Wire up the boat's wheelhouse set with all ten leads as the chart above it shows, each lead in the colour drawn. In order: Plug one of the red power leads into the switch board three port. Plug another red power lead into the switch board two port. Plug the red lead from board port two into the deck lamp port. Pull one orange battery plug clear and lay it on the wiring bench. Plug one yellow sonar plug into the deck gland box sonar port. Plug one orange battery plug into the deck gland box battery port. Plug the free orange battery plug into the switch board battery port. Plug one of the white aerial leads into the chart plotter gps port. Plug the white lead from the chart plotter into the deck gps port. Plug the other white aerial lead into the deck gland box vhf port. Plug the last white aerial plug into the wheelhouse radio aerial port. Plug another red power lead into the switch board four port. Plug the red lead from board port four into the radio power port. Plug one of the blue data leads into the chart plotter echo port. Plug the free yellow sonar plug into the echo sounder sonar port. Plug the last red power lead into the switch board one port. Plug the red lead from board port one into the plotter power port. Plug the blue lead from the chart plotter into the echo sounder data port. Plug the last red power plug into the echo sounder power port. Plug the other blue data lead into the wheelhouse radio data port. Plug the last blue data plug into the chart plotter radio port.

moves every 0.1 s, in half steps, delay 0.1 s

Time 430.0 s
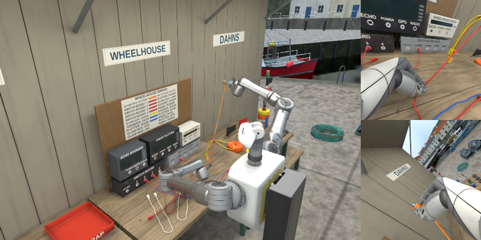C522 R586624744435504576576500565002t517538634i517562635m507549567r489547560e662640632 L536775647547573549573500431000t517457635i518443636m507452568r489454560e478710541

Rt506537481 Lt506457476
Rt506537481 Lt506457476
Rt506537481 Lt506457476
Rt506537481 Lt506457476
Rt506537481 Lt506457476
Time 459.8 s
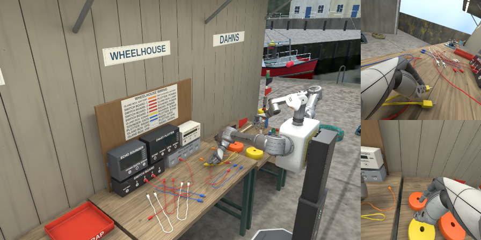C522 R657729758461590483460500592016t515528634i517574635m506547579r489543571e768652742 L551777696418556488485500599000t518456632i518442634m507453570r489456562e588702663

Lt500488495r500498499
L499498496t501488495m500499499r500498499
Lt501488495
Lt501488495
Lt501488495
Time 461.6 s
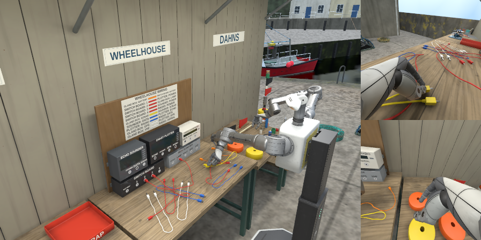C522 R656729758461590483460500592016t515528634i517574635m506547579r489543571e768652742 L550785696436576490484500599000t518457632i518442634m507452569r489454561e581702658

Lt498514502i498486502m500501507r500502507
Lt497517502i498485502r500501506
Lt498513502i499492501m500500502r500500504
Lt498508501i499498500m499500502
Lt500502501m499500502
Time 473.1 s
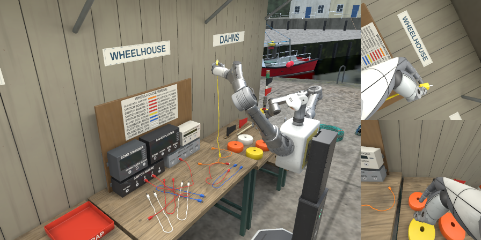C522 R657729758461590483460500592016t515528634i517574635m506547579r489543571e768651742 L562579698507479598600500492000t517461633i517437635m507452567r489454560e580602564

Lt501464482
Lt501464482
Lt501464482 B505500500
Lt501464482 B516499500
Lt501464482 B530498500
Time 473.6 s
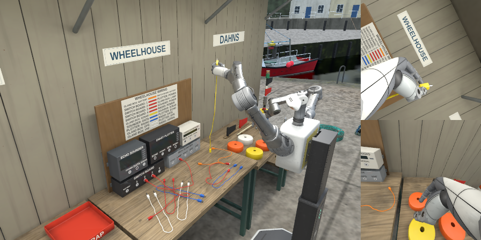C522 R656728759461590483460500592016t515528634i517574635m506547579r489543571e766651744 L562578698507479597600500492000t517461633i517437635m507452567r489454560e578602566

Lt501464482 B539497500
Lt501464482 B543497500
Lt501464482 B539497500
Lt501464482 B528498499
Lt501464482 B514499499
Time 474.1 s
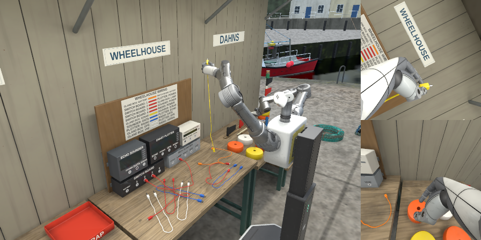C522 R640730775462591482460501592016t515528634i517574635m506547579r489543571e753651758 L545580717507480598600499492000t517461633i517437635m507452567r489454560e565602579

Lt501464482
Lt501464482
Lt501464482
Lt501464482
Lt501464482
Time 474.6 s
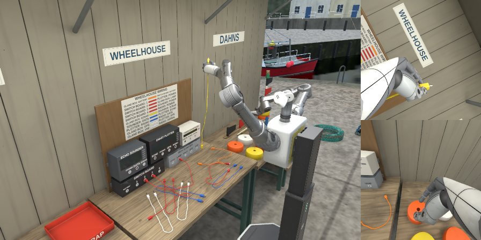C522 R642728774461590483461500592016t515528634i517574635m506547579r489543571e752651759 L547578714508479598600500492000t517461633i517437635m507452567r489454560e564602580

Lt501464482
Lt501464482
Lt501464482
Lt500464482
Lt500464482i508538477
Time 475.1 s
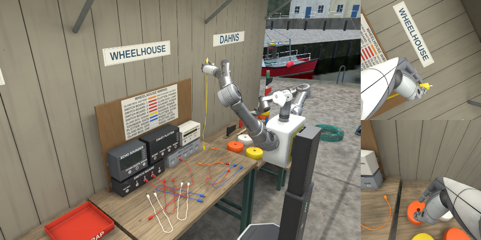C522 R641728774461590483461500592016t515528634i517574635m506547579r489543571e752652758 L547579714508479598600500492000t517461633i517437635m507452567r489454560e564602580

Lt500464482
Lt500464482
Lt500464482
Lt500464482
Lt500464482
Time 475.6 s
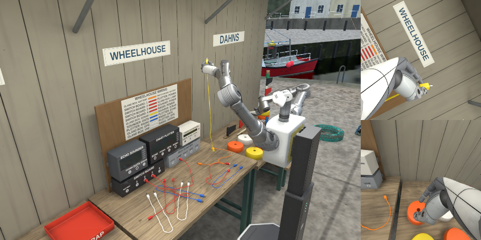C522 R641729774461590483461500592016t515528634i517574635m506547579r489543571e752651759 L546579715508479598600500492000t517461633i517437635m507452567r489454560e564602580

Lt500464482
Lt500464482
Lt500464482
Lt500464482
Lt500464482
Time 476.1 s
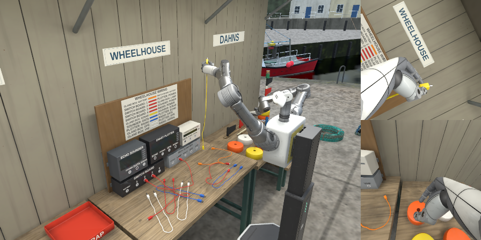C522 R641729774461590483461500592016t515528634i517574635m506547579r489543571e752651759 L546579715508479598600500492000t517461633i517437635m507452567r489454560e564602580

Lt500464482
Lt500464482
Lt500464482
Lt500464482
Lt500464482
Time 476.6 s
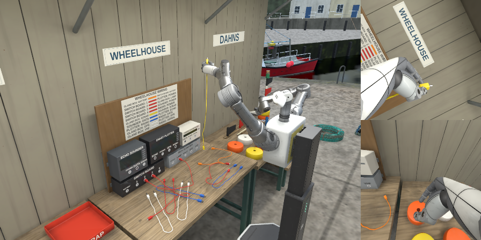C522 R641729774461590483461500592016t515528634i517574635m506547579r489543571e752651759 L546579715508479598600500492000t517461633i517437635m507452567r489454560e564602580

Lt500464482
Lt500464482
Lt500464482
Lt500464482
Lt500464482
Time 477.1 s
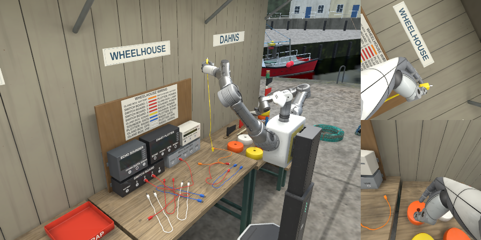C522 R641729774461590483461500592016t515528634i517574635m506547579r489543571e752651759 L547579715508479598600500492000t517461633i517437635m507452567r489454560e564602580

Lt500464482
Lt500464482
Lt500464482
Lt500464482
Lt500464482
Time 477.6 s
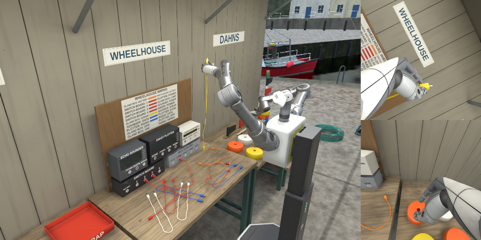C522 R641729774461590483461500592016t515528634i517574635m506547579r489543571e752651759 L546579715508479598600500492000t517461633i517437635m507452567r489454560e564602580

Lt500464482
Lt500464482
Lt499464482
Lt499464482
Lt499464482
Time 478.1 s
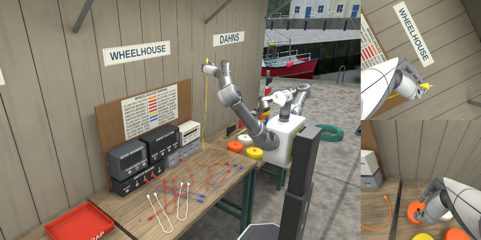C522 R641729774461590483461500592016t515528634i517574635m506547579r489543571e752651759 L546579715508479598600500492000t517461633i517437635m507452567r489454560e564602580

Lt499464482
Lt499464482
Lt499464482
Lt499464482
Lt499464482
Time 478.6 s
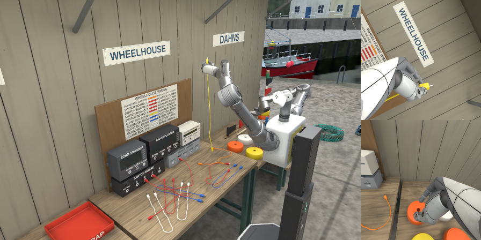C522 R641729774461590483461500592016t515528634i517574635m506547579r489543571e752651759 L546579715508479598600500492001t517461633i517437635m507452567r489454560e564602580

Lt499464482
Lt499464482
Lt499464482
R499498496500502500500 L500498492t499464482
R493506488500514500500 L499498477500494500500t499464482e492508491
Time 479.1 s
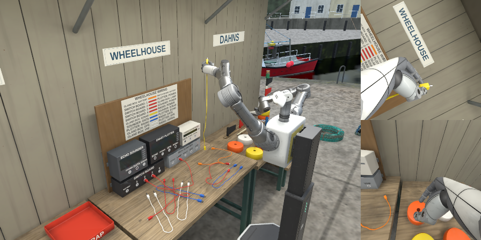C522 R641729774461590483461500592016t515528634i517574635m506547579r489543571e752651759 L547579715508479598600500492001t517461633i517437635m507452567r489454560e564602580

R482512476499532502500 L496498457500488500500t499464482e487516481
R471518464499548502500 L490498436500482500500t499464482i508539477e488518469
R465522458501560502500 L487500425500478500500t499464482e488520463
R461524457503566505500 L489498419502476501500t499465482e490522464
R459526456503566505500 L489498421500474500500t499465482e489524467
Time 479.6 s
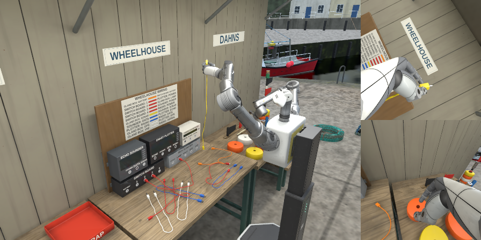C522 R635733768455589498497501600016t515528634i517574635m506547579r489543571e733647768 L544579701494479598600500507000t517461633i517437635m507452567r489454560e562606573

R462528455501566502500 L492498422500474500500t499465482
R462528455501568502500 L494498423500476500500t499464482e495518467
R461528457503568503500 L495498421500476500500t499464482e492520470
R460528454503566503500e326544480 L493498420500474500500t499464482e496518472
R460528454504564501500e337524458 L492498422502474501500t499464482e495520475
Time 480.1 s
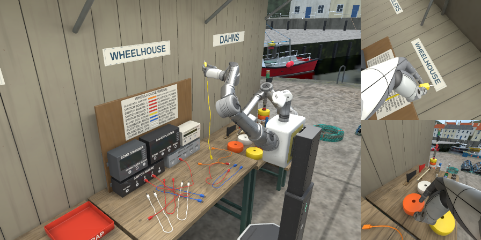C522 R623741757460587529559501581016t515528634i517574635m506547579r489543571e673654774 L540579679470480593595500531001t517461633i517437635m507452567r489454560e560612562

R460528454504566501500e351504442 L494496423502476501500t499464482e494520477
R459526456504566501500e368496432 L492498424500476500500t499464482e496518478
R458526458503566503500e392506437 L492498424500474500500t499464482e493518481
R459526462503566503500e412520446 L496496425500474500500t499464482e495518482
R459528462502564501500e427528452 L495496427500474500500t499464482
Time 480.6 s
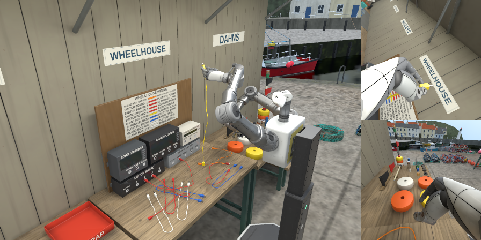C522 R613748747483585550595500533016t515528634i517574635m506547579r489543571e640656759 L536579658450479584586500551001t517461633i517437635m507452567r489454560e559618555

R459528464502564501500e439542460 L496496430500474500500t499464482
R459526464504564501500 L495498427500474500500t499464482
R459526464504564501500 L495498427500474500500t499464482
R461526465502564501500e461548469 L494496429500476500500t499464482
R460526467502564501500e464544468 L496496438500478500500t499464482
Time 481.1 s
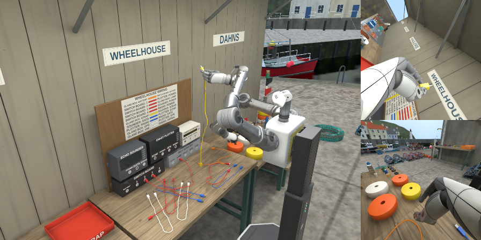C522 R603756737516583554596499474016t515528634i517574635m506547579r489543571e627668749 L533579639432480571572500569001t517461633i517437635m507452567r489454560e561622548

R459524469504564501500 L497498449502482501500t499464482e495514490
R459526469504564501500 L501498471502488501500t499464482e492510500
R461528471502564501500 Lt499464482
R461528471502564499500 Lt498464482
R463528472502564499500 Lt498464482
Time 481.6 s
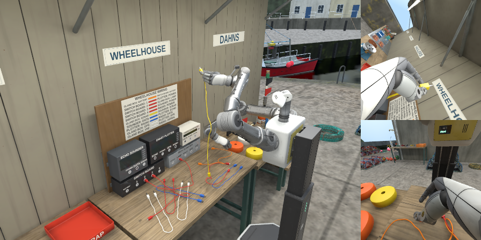C522 R592762728545580539565500424016t515528634i517574635m506547579r489543571e621684744 L532579631426479564566500575001t517461633i517437635m507452567r489454560e560624547

R463528470502564499500 Lt498464482
R465528470501564498500 Lt498464482
R465530472501564498500 Lt498464482
R466532475501564498500 Lt498464482
R466532475501566498500 Lt498464482
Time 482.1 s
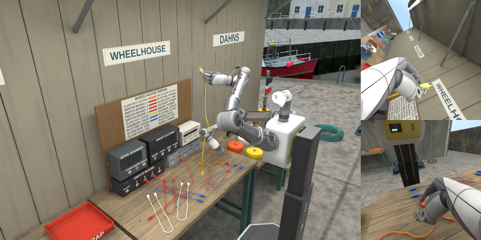C522 R583769719562578511518500402016t515528634i517574635m506547579r489543571e621698742 L532579631426479564566500575001t517461633i517437635m507452567r489454560e560624547

R468530474501564498500 Lt498464482
R474526477500556500500 Lt498464482
R480520483498546499500 Lt498464482
R490510491498528501500 Lt498465482
R501504498499512502500 Lt498465482
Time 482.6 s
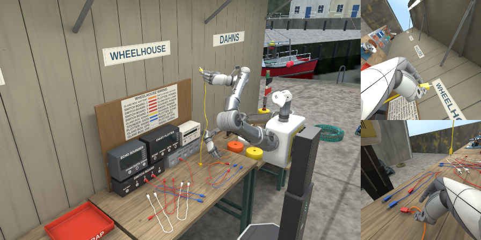C522 R574776712561576479468500405016t515528634i517574635m506547579r489543571e627708745 L532579631426479564566500575001t517461633i517437635m507452567r489454560e560624547

Lt498464482
Lt498464482
Lt498464482
Lt498464482
Lt498464482
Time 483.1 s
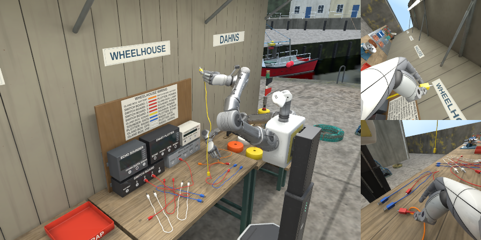C522 R574776712561577479467500406016t515528634i517574635m506547579r489543571e628708746 L532579631426479564566500575001t517461633i517437635m507452567r489454560e560624547

R506498502 L509496505t498464482
R508498502 Lt498464482
Lt498464482
Lt498464482
Lt498464482
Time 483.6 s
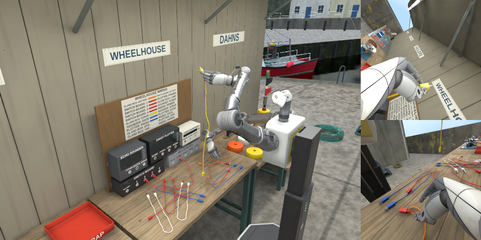C522 R575776712561577479467500406016t515528634i517574635m506547579r489543571e628707747 L532579632426479564566500575001t517461633i517437635m507452567r489454560e560624547

Lt498464482
Lt498464482
Lt498464482
Lt498465482
Lt498465482
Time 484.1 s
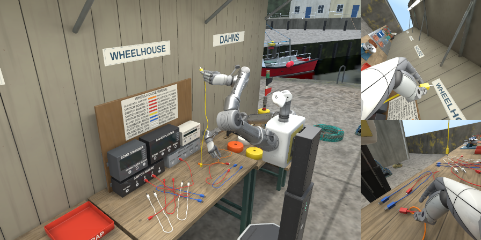C522 R575776712561577479467500406016t515528634i517574635m506547579r489543571e628707747 L532579632426479564566500575001t517461633i517437635m507452567r489454560e560624547

Lt498464482
Lt498464482
Lt498464482
Lt498465482
Lt498465482
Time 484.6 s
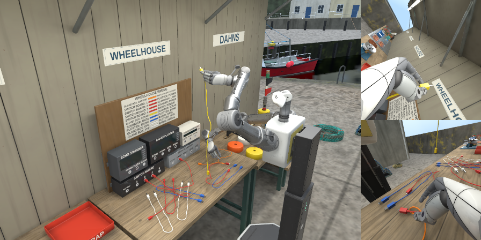C522 R575776712561577479467500406016t515528634i517574635m506547579r489543571e628707747 L532579632426479564566500575001t517461633i517437635m507452567r489454560e560624547

Lt498464482
Lt498464482
Lt498464482
Lt498465482
Lt498465482
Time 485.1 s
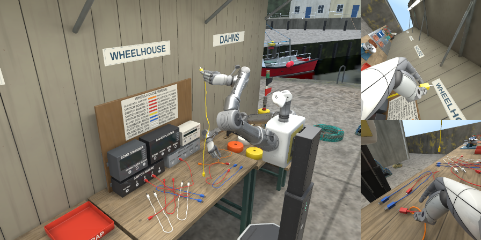C522 R575776712561577479467500406016t515528634i517574635m506547579r489543571e628707747 L532579632426479564566500575001t517461633i517437635m507452567r489454560e560624547

Lt497465482
Lt497464482
Lt497464482
Lt497465482
Lt497465482
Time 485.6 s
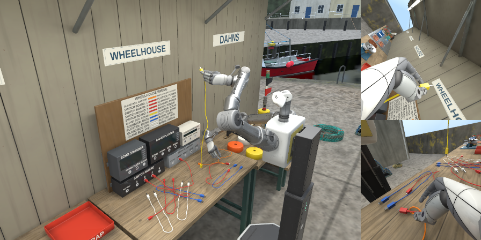C522 R575776712561577479467500406016t515528634i517574635m506547579r489543571e628707747 L532579632426479564566500575001t517461633i517437635m507452567r489454560e560624547

Lt497465482
Lt497464482
Lt497465482
Lt497465482
Lt497465482
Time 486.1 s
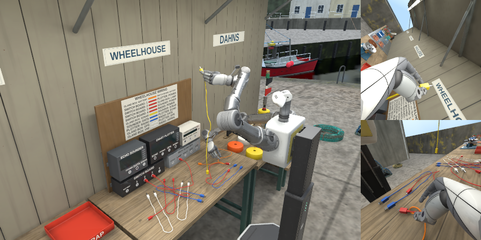C522 R575776712561577479467500406016t515528634i517574635m506547579r489543571e628707747 L532579632426479564566500575001t517461633i517437635m507452567r489454560e560624547

Lt497465482
Lt497465482
Lt497465482
Lt497465482
Lt497465482
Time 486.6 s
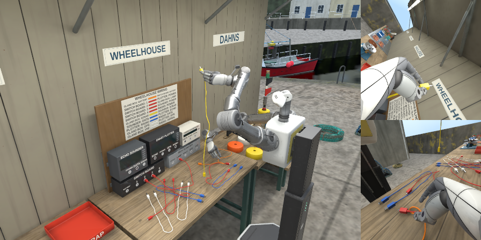C522 R575776712561577479467500406016t515528634i517574635m506547579r489543571e628707747 L532579632426479564566500575001t517461633i517437635m507452567r489454560e560624547

Lt497465482
Lt497465482
Lt497465482
Lt497465482
Lt497465482
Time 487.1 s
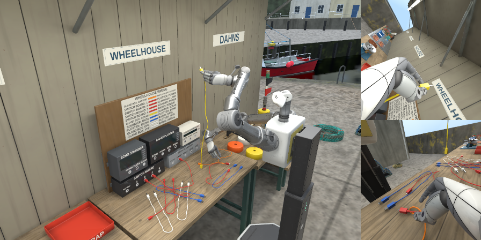C522 R575776712561577479467500406016t515528634i517574635m506547579r489543571e628707747 L532579632426479564566500575001t517461633i517437635m507452567r489454560e560624547

Lt497465482i508539476
Lt497465482
Lt497465482
Lt497464483
Lt497464483
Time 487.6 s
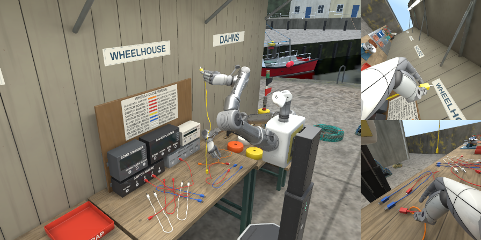C522 R575776712561577479467500406016t515528634i517574635m506547579r489543571e628707747 L532579632426479564566500575001t517461633i518437635m507452567r489454560e560624547

Lt497464483
Lt497464482
Lt497463482i507538477
Lt497463482
Lt497463482
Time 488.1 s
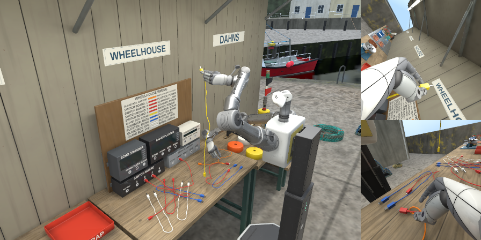C522 R575776712561577479467500406016t515528634i517574635m506547579r489543571e628707747 L532579632426479564566500575001t517462633i518438634m507452567r489454560e560624547

Lt497463482
Lt497463482
Lt497463482
Lt497463482
Lt497463482
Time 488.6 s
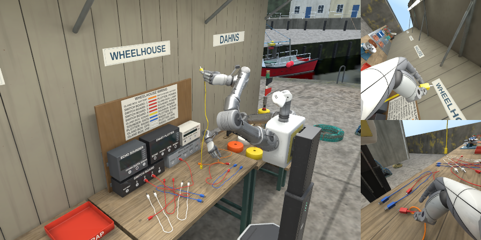C522 R575776712561577479467500406016t515528634i517574635m506547579r489543571e628707747 L532579632426479564566500575001t517462633i518438634m507452567r489454560e560624547

Lt497463482
Lt497463482
Lt497463482
Lt497463482
Lt497463482
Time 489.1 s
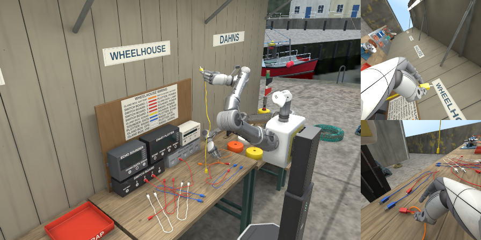C522 R575776712561577479467500406016t515528634i517574635m506547579r489543571e628707747 L532579632426479564566500575001t517462633i518438634m507452567r489454560e560624547

Lt497463482
Lt498463482
Lt498463482
Lt498463482
Lt498463482
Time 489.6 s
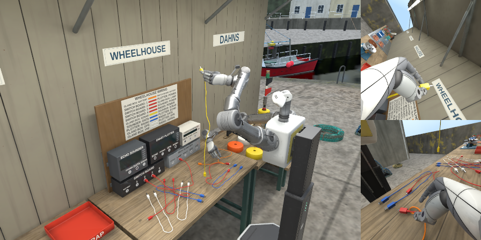C522 R575776712561577479467500406016t515528634i517574635m506547579r489543571e628707747 L532579632426479564566500575001t517462633i518438634m507452567r489454560e560624547

Lt498463482
Lt498463482
Lt498463482
R509500497500498500500 Lt498463482
R524506491500494500500 Lt498463482
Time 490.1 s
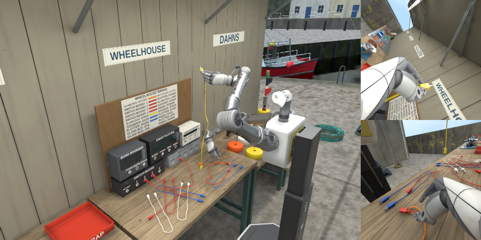C522 R575776712561577479467500406016t515528634i517574635m506547579r489543571e628707747 L532579632426479564566500575001t517462633i518438634m507452567r489454560e560624547

R542514486500492500500 Lt498463482
R558522480500488500500 Lt498463482
R561528477500488500500 Lt498463482
R549530484500490500500 Lt498463482i506537478
R530530490t501503500 Lt498463482
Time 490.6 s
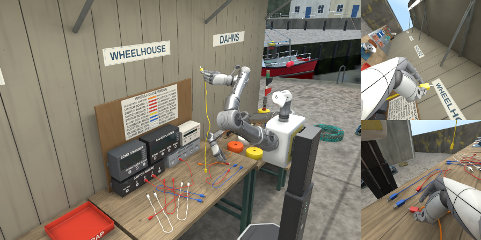C522 R587782708562577485475500403016t515528634i517574635m506547579r489543571e633707752 L532579632426479564566500575001t517462633i518438634m507452567r489454560e560624547

R516526495t501506500i500496501 Lt498463482
R507520498i500492501 Lt498463482
Rt501505500i501490500 Lt498463482
Rt501505500i500494499 Lt498463482
R504498499t500501499i500496499 Lt498463482
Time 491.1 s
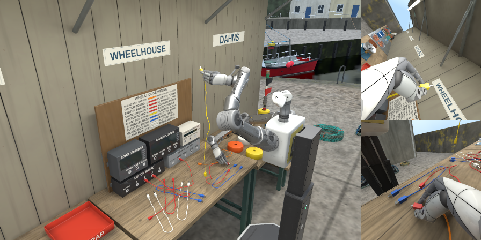C522 R589787707563576485477500403005t516535634i517565636m506547580r489543571e634711752 L532579632426479564566500575001t517462633i518438634m507452567r489454560e560624547

Rt501512496i502487496m500500499r500500498 Lt498463482
Rt503525490i505473489m501500497r500500497 Lt498463482
R502496501499500498500t504538482i507464480m501500496r500500497 Lt498463482
R498492499497500489500t505538481i508464479r500500497 Lt498463482
R496488501495500482500t504536482i507466481m500500497r500500497 Lt498463482
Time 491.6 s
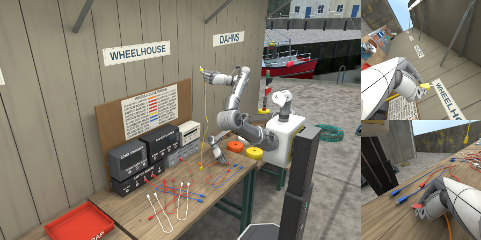C522 R589787707565574484476500403001t516538633i517562635m507547576r489544568e633711750 L532579632426479564566500575001t517462633i518438634m507452567r489454560e560624547

R496486501494498477500t504533484i507467482m500500497r500500497 Lt498463482
R498488501496500480500t504536482i507465480m500500497r500500497 Lt498463482
R493494502497502489500t504537481i507464479m500500497r500501497 Lt498463482
R489498503499504496500t504537481m500500497r500501497 Lt499463482
R484500504501506498500t504537481i507463479m500500497r500501497 Lt499463482
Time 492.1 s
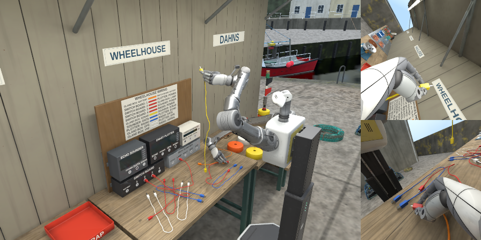C522 R587784707574564481475500403000t517538633i518562635m507547572r489544563e628716743 L532579632426479564566500575001t517462633i518438634m507452567r489454560e560624547

R480500504501506498500t504537482m500500497r500501498 Lt499463482
R478500504501508498500t504537482m500501497r500501498 Lt499463482
R480500504501508498500t504537481r500502499 Lt499463482
R479500506499508498500t504537481 Lt499463482
R482500505499506498500t504537481m500501499 Lt499463482
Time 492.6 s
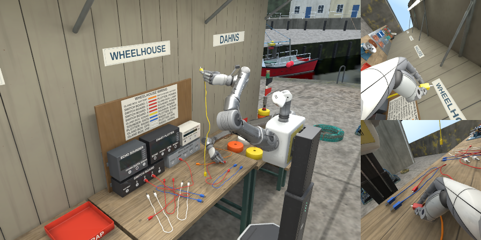C522 R580785709574562475468500405001t517538633i518562635m507548568r489547560e625722734 L532579632426479564566500575001t517462633i518438634m507452567r489454560e560624547

R491502501499506496500t504537481e483528447 Lt499463482
R494500500500504500500t504536481e490510472 Lt499463482
R496498505504504507500t505538481i508461478e497470522 Lt499463482
R502498501506502514500t505538481 Lt499463482
R504494499508502521500t505538481e514432576 Lt499463482
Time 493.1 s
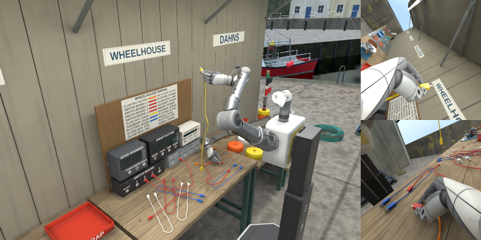C522 R577786709571565473465501406001t517539633i517563635m507549567r489547560e623718733 L532579632426479564566500575001t517462633i518438634m507452567r489454560e560623547

R505496497508502523500t505538481 Lt499463482
R504496499507502519500t505538481 Lt499463482
Rt505538481 Lt499463482
R502498499501500504500t505538481 Lt499463482
Rt505538481i509459477 Lt499463482
